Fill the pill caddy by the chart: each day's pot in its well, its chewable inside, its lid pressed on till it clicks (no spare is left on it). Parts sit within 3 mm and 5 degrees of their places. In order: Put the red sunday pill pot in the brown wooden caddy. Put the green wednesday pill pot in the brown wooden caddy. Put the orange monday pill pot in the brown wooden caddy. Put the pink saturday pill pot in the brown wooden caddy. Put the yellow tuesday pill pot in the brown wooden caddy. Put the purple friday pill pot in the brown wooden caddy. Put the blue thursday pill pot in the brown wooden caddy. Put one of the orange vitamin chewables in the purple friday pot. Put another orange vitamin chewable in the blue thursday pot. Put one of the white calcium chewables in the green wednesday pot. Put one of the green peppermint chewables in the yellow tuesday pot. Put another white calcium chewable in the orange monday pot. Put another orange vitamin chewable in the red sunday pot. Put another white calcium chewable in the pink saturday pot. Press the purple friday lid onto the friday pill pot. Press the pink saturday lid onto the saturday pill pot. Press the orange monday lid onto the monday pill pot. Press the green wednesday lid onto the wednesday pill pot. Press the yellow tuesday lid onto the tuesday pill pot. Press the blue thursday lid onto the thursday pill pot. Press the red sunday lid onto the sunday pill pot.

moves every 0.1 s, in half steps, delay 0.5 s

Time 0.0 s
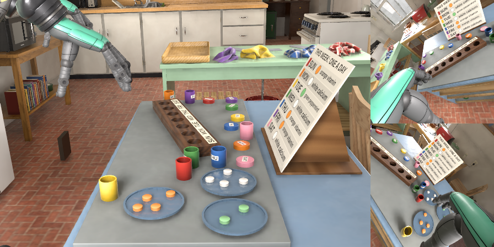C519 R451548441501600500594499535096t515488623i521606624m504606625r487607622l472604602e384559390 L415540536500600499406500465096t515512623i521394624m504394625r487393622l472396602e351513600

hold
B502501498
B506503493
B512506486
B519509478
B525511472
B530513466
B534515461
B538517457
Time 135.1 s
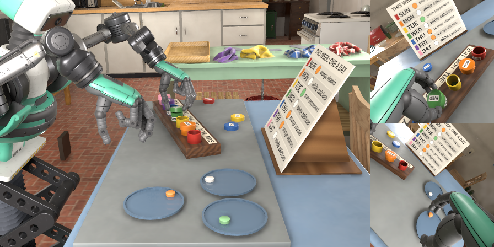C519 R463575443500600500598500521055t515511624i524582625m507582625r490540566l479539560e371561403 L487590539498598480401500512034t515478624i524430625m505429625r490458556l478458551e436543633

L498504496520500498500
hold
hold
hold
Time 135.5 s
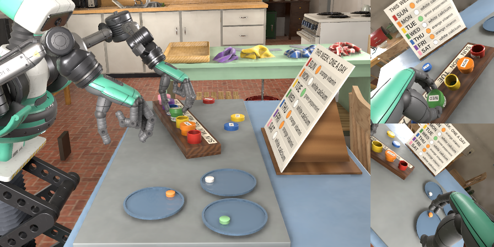C519 R463575443500600500598500521055t515511624i524582625m507582625r490540566l479539560e371561403 L487591538499599487401501512034t515478624i524430625m505429625r490458556l478458551e438541630

hold
L502502498
L502504498
L500508498
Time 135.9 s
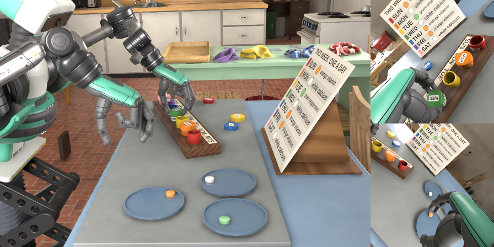C519 R463575443500600500598500521055t515511624i524582625m507582625r490540566l479539560e371561403 L487592538500600501401500512034t515478624i524430625m505429625r490458556l478458551e441537624

L500512500
L500516500
L500518502
L500518502
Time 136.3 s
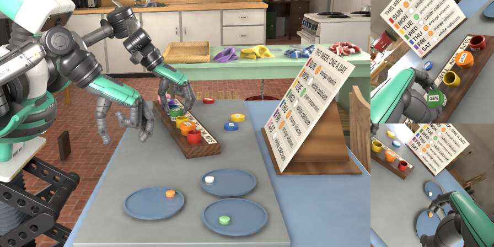C519 R463575443500600500598500521055t515511624i524582625m507582625r490540566l479539560e371561403 L487592538501600501401500512034t515478624i524430625m505429625r490458556l478458551e441537624

hold
hold
L498506502t501484497i499508499m501508498
L498500502t500499500i500500501m500501500
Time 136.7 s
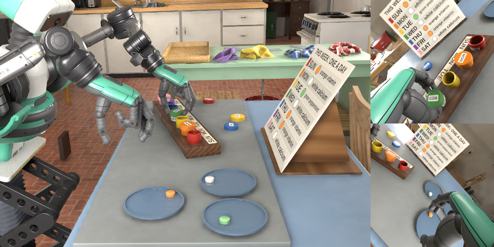C519 R463575443500600500598499521055t515511624i524582625m507582625r490540566l479539560e371561403 L487593538501600501401501512034t515478624i524430625m505429625r490458556l478458551e441538624

L500500500t500501500i500499500m500499500
L500500500t500501500i500499500m499499500
L498500500t500501500i500498500m500498500
L500496502t500502500i500497500m500497500
L504480502t500508500i500491500m500491500r500500503l500501503
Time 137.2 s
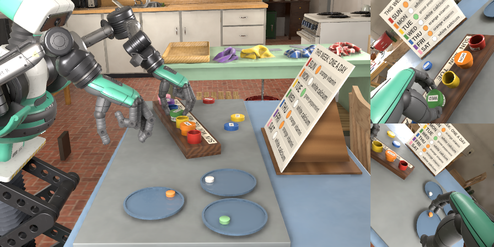C519 R463575443500600500598500521055t515511624i524582625m507582625r490540566l479539560e371561403 L487593538501600501401501512034t515479624i524430625m505429625r490458556l478458551e441538624

L514462505m501492500r500501504
L546462516t500505500r500503505l501502506e494490503
L575476528r500501506l500501503e498498502
L593490534498500500500i500499500
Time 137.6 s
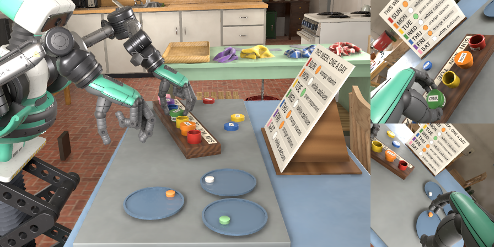C519 R463575443500600500598500521055t515511624i524582625m507582625r490540566l479539560e371561403 L487593538501600501401501512040t514482625i524427626m505426625r490458556l478458551e441538624

L595498534r500499503l500500502
L595502534r500500502
L595500532e515512483
L595502534l500500502e516508479
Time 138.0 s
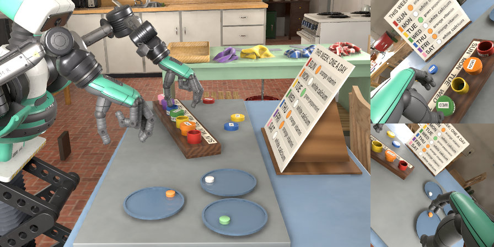C519 R463575443500600500598500521055t515511624i524582625m507582625r490540566l479539560e371561403 L493586540501600501401500512055t514489625i524419626m506418625r490460561l478460555e440537624

L593506532
L579530527
L558554519498500500500l501501501
L531558509
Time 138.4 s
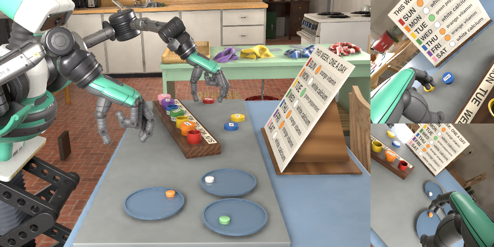C519 R463575443500600500598500521055t515511624i524582625m507582625r490540566l479539560e371561403 L513586547500600500401500512055t514489625i524419626m506418625r490460565l478460558e442540623

L510548503
L500528500
hold
hold
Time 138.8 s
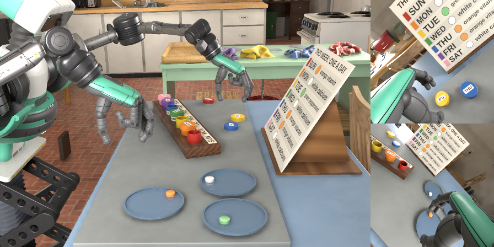C519 R463575443500600500598500521055t515511624i524582625m507582625r490540566l479539560e371561403 L531590553499600500401499512055t514489625i524419626m506418625r490460566l478460559e446543618

L498516500t501497500i500503500m500503500
L498530500t501495500i500505500m500505500
L498528502m500505500
L500512502500500498500t500496500i500505500m500505500e500498500
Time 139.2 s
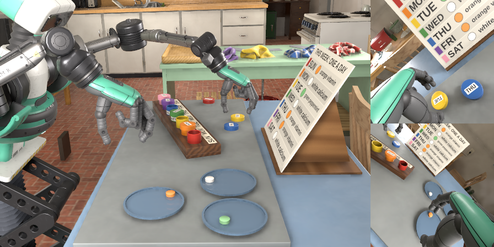C519 R463575443500600500598500521055t515511624i524582625m507582625r490540566l479539560e371561403 L533598554499600499401499512055t514489625i524419626m506418625r490460566l479461560e448548617

L500504500t500496500i500506500m500505500
Lt500496500i500506500m500505500
Lt500496500i500506500m500505500
Lt500499500i500506500m500505500
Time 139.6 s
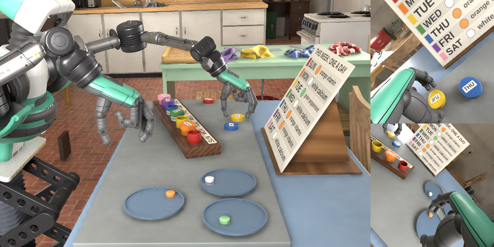C519 R463575443500600500598500521055t515511624i524582625m507582625r490540566l479539560e371561403 L533602554499600499401499512049t515486625i524422626m506421625r490460566l479461560e448549618

Lt500494499i500503499m500502499
Lt501482496i499508498m500507497r500500498l500499498
Lt502470491i498512496m500511495r500500497l501500497
L500492500t503468490i498515496m500514495
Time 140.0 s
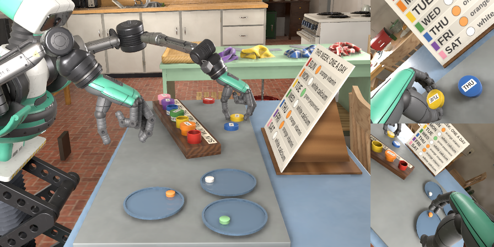C519 R463575443500600500598500521055t515511624i524582625m507582625r490540566l479539560e371561403 L533603554500600499401500512039t515482625i524428626m506427625r490460566l479461560e448549618

L498454498t503469490i498516495m499515495r500500497l501500497
L489416493t503470491m499516495r500500497
L464410477l500500498
L436428459r500500497l500500498e486458503
L415452445e488464503
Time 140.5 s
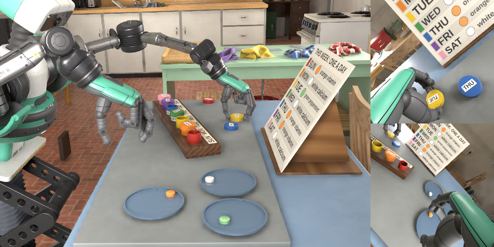C519 R463575443500600500598500521055t515511624i524582625m507582625r490540566l479539560e371561403 L533603554500600499401500512035t515480624i524430625m506429625r490460564l479461558e448549618

L406472440r500499497l500499498e488466499
L402486436
L402492436
L404496436t502469490r499499499l500499499
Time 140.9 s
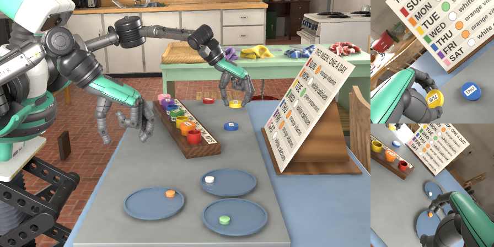C519 R463575443500600500598500521055t515511624i524582625m507582625r490540566l479539560e371561403 L530590552500600499401501512034t515479624i524431625m505429625r490460561l479461555e447544618

L410498439
L430502452e502480476
L453508470r500499499l500499499
L477508486
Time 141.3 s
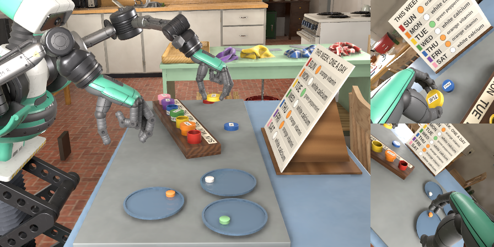C519 R463575443500600500598500521055t515511624i524582625m507582625r490540566l479539560e371561403 L512583540501600499401501512033t515479624i524431625m505429625r491460558l479460553e444537618

hold
L498500500
hold
L500500500498500502500
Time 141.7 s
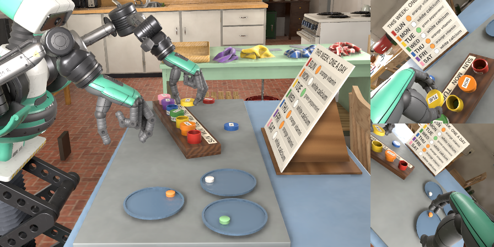C519 R463575443500600500598500521055t515511624i524582625m507582625r490540566l479539560e371561403 L494583528501600499401501512033t515479624i524431625m505429625r490459557l478459552e444534615

L500508498490500503500
L500516496482500504500
L500522496478500504500
L500520496478500502500
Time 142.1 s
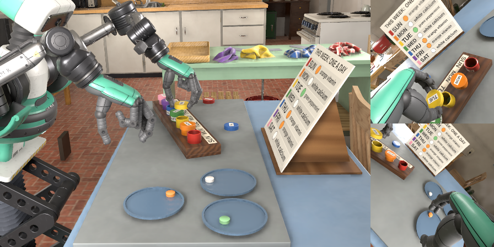C519 R463575443500600500598500521055t515511624i524582625m507582625r490540566l479539560e371561403 L491584527500600499401500512033t515479624i524431625m505429625r490458556l478458551e445533613

L500520498478500502500
L500516500480500502500
L500510498486500501500
L497504494
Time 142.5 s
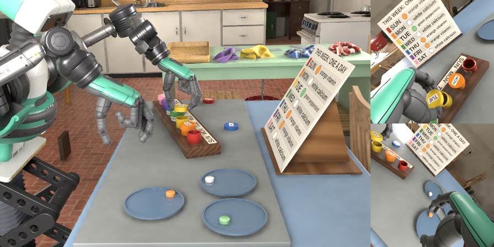C519 R463575443500600500598500521055t515511624i524582625m507582625r490540566l479539560e371561403 L491586526498600491401499512033t515479624i524431625m505429625r490458556l478458551e445535616

L499500494
L499500494502500500500
L499502494512500499500
L497504494522500498500
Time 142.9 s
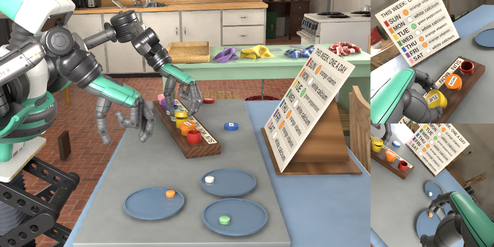C519 R463575443500600500598500521055t515511624i524582625m507582625r490540566l479539560e371561403 L491590525497597477401500512033t515479624i524431625m505429625r490458556l478458551e444541621

L497506494528500498500e510470457
L500508496528500496500
L500504498518500496500
hold
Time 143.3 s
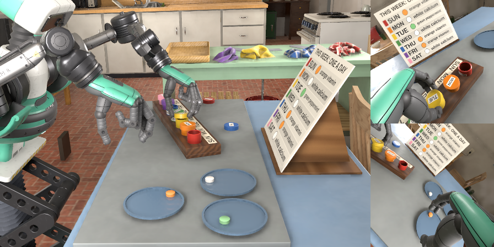C519 R463575443500600500598500521055t515511624i524582625m507582625r490540566l479539560e371561403 L491590524497597477401500512033t515479624i524431625m505429625r490458556l478458551e444542621

hold
hold
hold
L500506500
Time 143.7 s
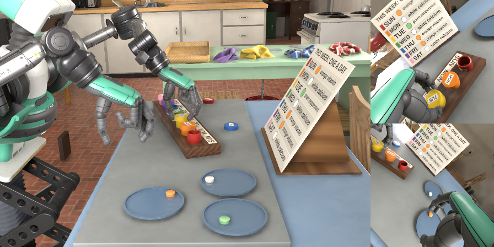C519 R463575443500600500598500521055t515511624i524582625m507582625r490540566l479539560e371561403 L491592523499600495401500512033t515479624i524431625m505429625r490458556l478458551e446537613

L500514500
L498518500
L498518500
L500518502502500502500
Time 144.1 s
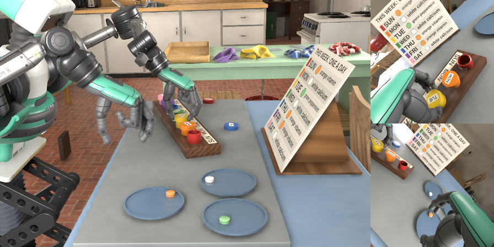C519 R463575443500600500598500521055t515511624i524582625m507582625r490540566l479539560e371561403 L491592523499600496401500512033t515479624i524431625m505429625r490458556l478458551e447536612

hold
L498514502
hold
Lt502476494i498511497m501512496r500499500
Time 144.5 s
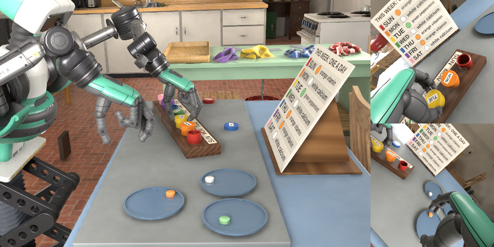C519 R463575443500600500598500521055t515511624i524582625m507582625r490540566l479539560e371561403 L491593523500600495401500512033t515479624i524431625m505429625r490458556l478458551e447537612

L498506502t500492499i499504499m500504499
L498500502t500501500i500499500m499500500r500501500
L500498500t500501500i500499500m499499500r500501500
Lt500501500i500499500m500499500
Lt500502500i500498500m500498500
L498496502t500505500i500494500m500494500r500500501l500501501
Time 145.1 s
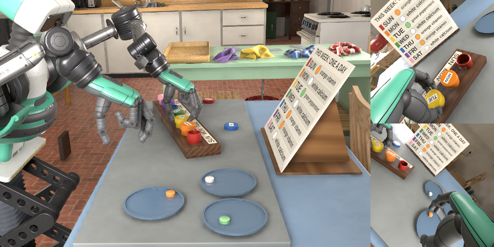C519 R463575443500600500598500521055t515511624i524582625m507582625r490540566l479539560e371561403 L491593523500600496401500512033t515479624i524432625m506429625r490458556l478458551e447537612

L500478502t500508500i499488500m501489500r500502503l500500503
L510456503t500506500i499491500m501492500r500501506l500501504
L539450513t500503500m501496500l501503504
L570458522502500500500r500500503l501502505e498490496
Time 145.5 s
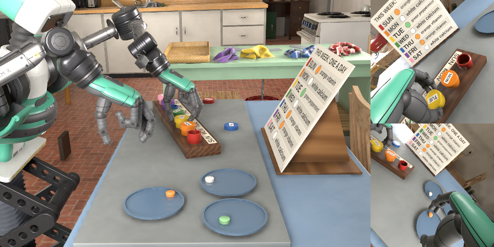C519 R463575443500600500598500521055t515511624i524582625m507582625r490540566l479539560e371561403 L491593523499600496401499512038t515481624i525429625m505427625r490458556l478458551e447537612

L593476530r500500502
L599490532502500500500r500500502
L601508531502500500500r500500502l500500502
L597520530502500498500r500500502
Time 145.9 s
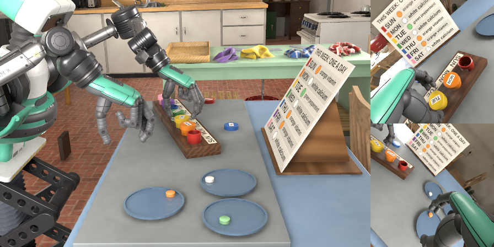C519 R463575443500600500598500521055t515511624i524582625m507582625r490540566l479539560e371561403 L491589524499600496401499512054t515488624i524419625m506418625r490460559l478459554e446536612

L578544523r500500502e515524483
L554566517502500498500
L527566508
L508554501
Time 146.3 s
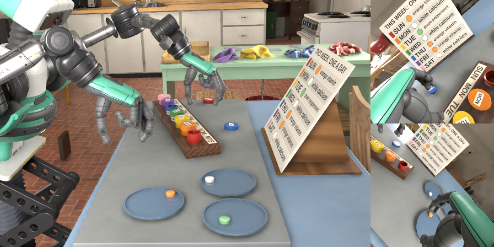C519 R463575443500600500598500521055t515511624i524582625m507582625r490540566l479539560e371560403 L508583529498600498401499512055t515489624i524418625m506418625r490460563l479461558e447536611

L500530500
hold
hold
hold
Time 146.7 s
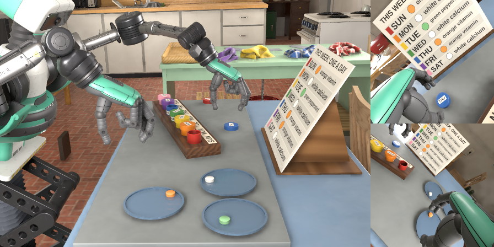C519 R463575443500600500598500521055t515511624i524582625m507582625r490540566l479539560e371561403 L525591534498600499401498512055t515489624i524418625m506418625r490460566l478461560e450542607

L500516500500500498500t500495500i500505500m500505500
L500530502
L500530502t500495500i500505500
L500514500t500496500i500505500m500505500
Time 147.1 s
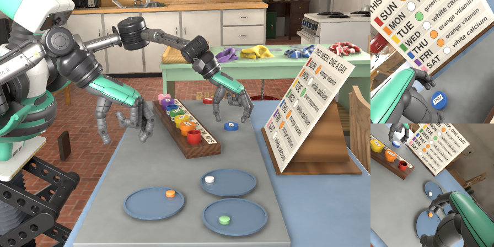C519 R463575443500600500598500521055t515511624i524582625m507582625r490540566l479539560e371561403 L526598534499600499401499512055t515489624i524418625m506418625r490460566l479461560e451545607

Lt500496500
L498500500t500496500i500504500m500504500
Lt500496500i500504500m500504500
Lt500496500i500504500m500504500
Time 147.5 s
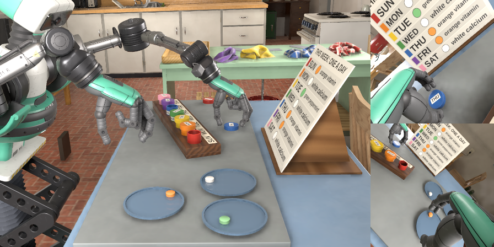C519 R463575443500600500598500521055t515511624i524582625m507582625r490540566l479539560e371561403 L526602535500600499401500512047t515485624i524423625m506422625r490460566l479461560e452547607

L500500500t500499500i500499500m501500500
Lt501488498i499504500m500504499r500500499l500500499
Lt502476494i499510498m500509497r500500497l501500497
L500492500t503469490i498515496m499514495
